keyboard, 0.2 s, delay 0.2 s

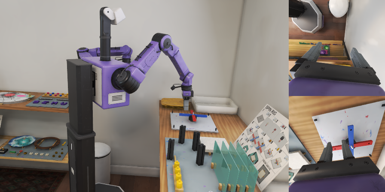R 300 534 1556, 7 100 0, 7 -1 100, 32. L -128 434 1941, 0 100 0, 21 0 98, 94. Base. Camera 666, 1 29 96, 100 -5 0

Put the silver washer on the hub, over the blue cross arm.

R> a1 r5 s48 j1
